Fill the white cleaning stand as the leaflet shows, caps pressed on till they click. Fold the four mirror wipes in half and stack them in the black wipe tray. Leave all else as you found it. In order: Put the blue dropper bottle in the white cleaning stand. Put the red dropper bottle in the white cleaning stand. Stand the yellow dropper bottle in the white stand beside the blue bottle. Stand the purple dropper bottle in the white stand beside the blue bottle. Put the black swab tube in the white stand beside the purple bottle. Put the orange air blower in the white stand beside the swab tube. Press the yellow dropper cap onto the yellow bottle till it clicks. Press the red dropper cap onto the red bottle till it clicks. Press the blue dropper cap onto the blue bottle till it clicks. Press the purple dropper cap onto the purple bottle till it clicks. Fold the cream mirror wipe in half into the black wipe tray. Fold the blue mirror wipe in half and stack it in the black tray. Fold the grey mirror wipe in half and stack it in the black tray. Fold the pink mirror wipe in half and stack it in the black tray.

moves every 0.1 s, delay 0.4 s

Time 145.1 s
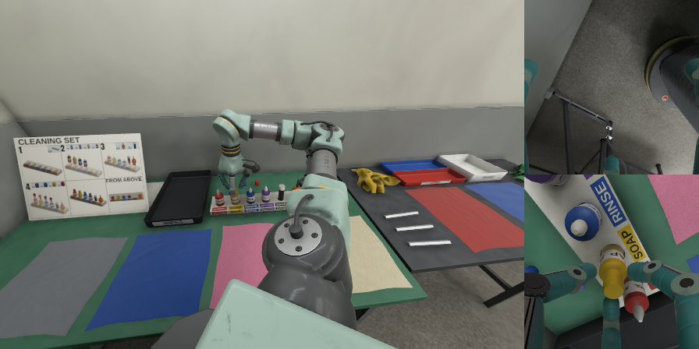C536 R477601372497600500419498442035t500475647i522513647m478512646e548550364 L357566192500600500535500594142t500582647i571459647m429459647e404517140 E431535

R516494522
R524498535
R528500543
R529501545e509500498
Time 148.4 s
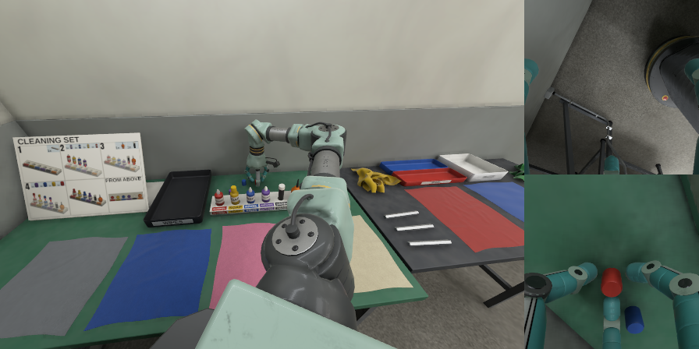C536 R497620408500600500419500442032t500477647i521512647m479512647e551550363 L357566192500600500535500594142t500582647i571459647m429459647e404517140 E431535

Rt500505500i495497500m505498500
Rt500505500i495498500m505498500
Rt500503498i494497497m505497497
Rt500510494i486492491m514492491
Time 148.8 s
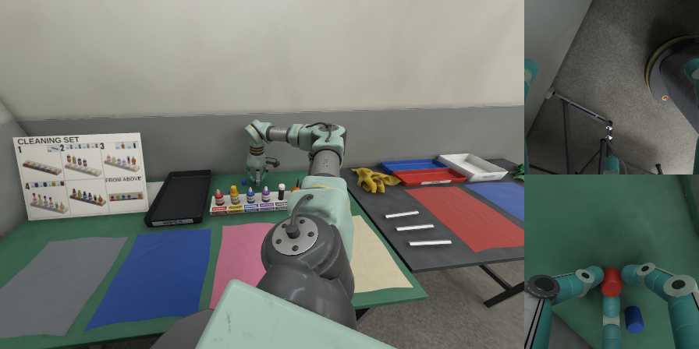C536 R497620408500600500419500442019t500484647i516509647m484509647e551550363 L357566192500600500535500594142t500582647i571459647m429459647e404517140 E431535

Rt500517489i478487484m522487484
Rt500518490i477487484m523487485
Rm522488485
Rm522489486
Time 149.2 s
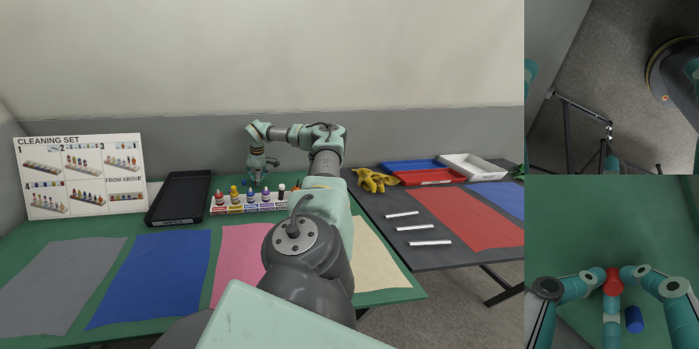C536 R497620408500600500419500442015t500485646i514508647m486507646e551550363 L357566192500600500535500594142t500582647i571459647m429459647e404517140 E431535

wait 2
R500491499
R500483498
R498473497
R496467495
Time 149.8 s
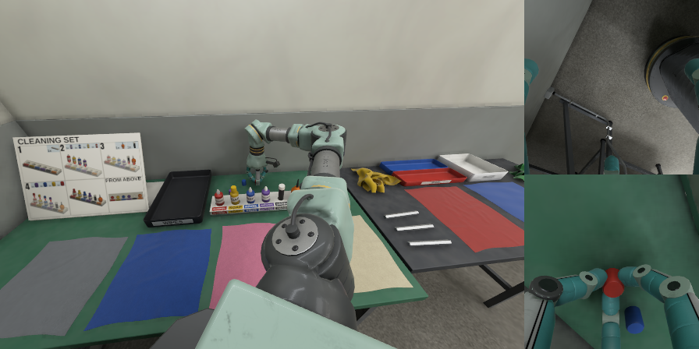C536 R497620408500600500419500442014t500486645i514508646m487507646e551550363 L357566192500600500535500594142t500582647i571459647m429459647e404517140 E431535

R491465492
R485467489
R477469485
R471471481
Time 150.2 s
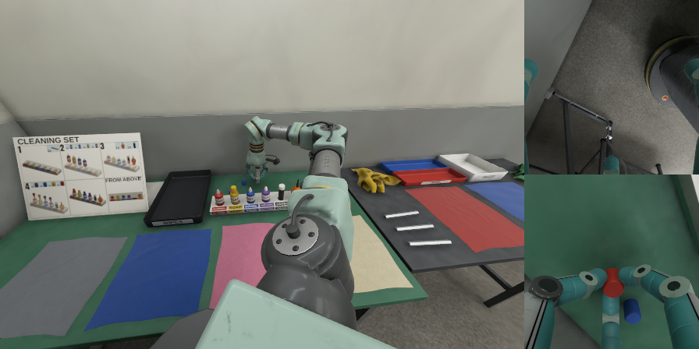C536 R496614407500600500419500442014t500486645i514508646m487507646e551550362 L357566192500600500535500594142t500582647i571459647m429459647e404516140 E431535

R465473476i477486484m523490486
R461476473
R459479470
R460482468
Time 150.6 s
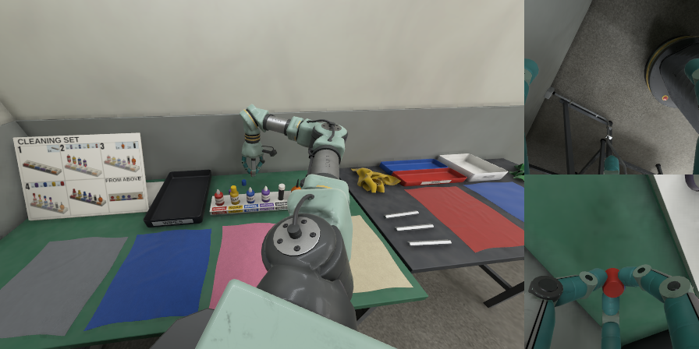C536 R490603403499600500419500442014t500486645i514508646m487507646e548550364 L357566192500600500535500594142t500582647i571459647m429459647e404517140 E431535

R464485467
R469489465e474502505
R473492461e478501504
R477495457500500500500
